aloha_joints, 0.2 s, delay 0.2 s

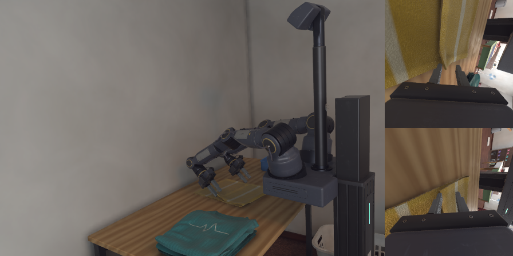R joints 10 95 32 35 137 -108 -68, 478 -132 804, -76 1 -65, -65 1 76, 33. L joints -14 102 -60 32 -138 -110 84, 483 137 805, -77 1 -64, -64 0 77, 34. Torso joints 595. Base. Camera -572 1305 1404, 71 -69 -15, -70 -71 -8
[-0.236, 1.783, -1.052, 0.552, -2.401, -1.916, 1.460, 0.31, 0.170, 1.663, 0.566, 0.615, 2.385, -1.884, -1.179, 0.30, 0.595, 0.000, 0.000, 0.000]

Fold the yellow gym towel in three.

[-0.220, 1.766, -1.061, 0.496, -2.391, -1.894, 1.478, 0.31, 0.142, 1.663, 0.570, 0.545, 2.364, -1.876, -1.209, 0.30, 0.595, 0.000, 0.000, 0.000]
